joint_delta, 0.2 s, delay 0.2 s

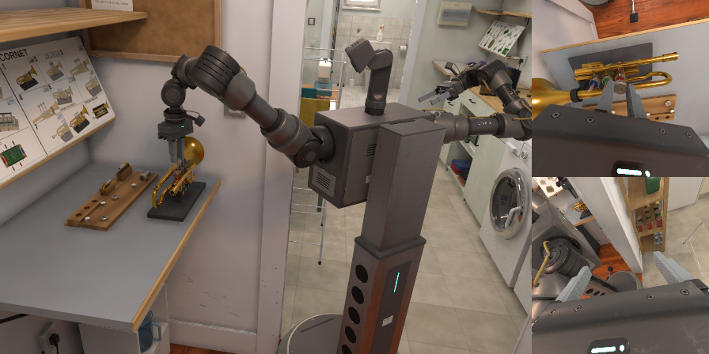R joints 88 124 -42 125 -61 77 -92, 196 -428 301, 32 81 -49, 87 -46 -18, 110. L joints 11 131 -14 115 -71 36 141, 298 577 180, 0 0 -100, -49 87 0, 22. Torso joints 714. Base. Camera -888 944 699, 78 -46 -43, -49 -87 5

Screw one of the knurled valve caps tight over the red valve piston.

L501472488520509464519478 B500500500
